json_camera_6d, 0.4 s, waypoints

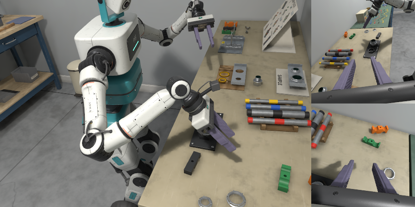R 244 121 824, 69 65 33, -18 59 -78, 55. L 242 -279 1201, 12 89 -45, -99 16 5, 46. Base. Camera 1584, -10 -81 -58
{"right": {"position": [0.244, 0.121, 0.824], "rotation": [0.702, -0.480, -0.526, -0.184, 0.592, -0.785], "gripper": 0.055}, "left": {"position": [0.242, -0.279, 1.201], "rotation": [-0.115, -0.433, -0.894, -0.986, 0.157, 0.050], "gripper": 0.046}, "base": [0.000, 0.000, 0.000]}

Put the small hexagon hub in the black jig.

{"right": {"position": [0.244, 0.121, 0.824], "rotation": [0.702, -0.480, -0.526, -0.184, 0.592, -0.785], "gripper": 0.055}, "left": {"position": [0.389, -0.232, 1.238], "rotation": [0.180, -0.297, -0.938, -0.890, 0.358, -0.284], "gripper": 0.046}, "base": [0.000, 0.000, 0.000]}
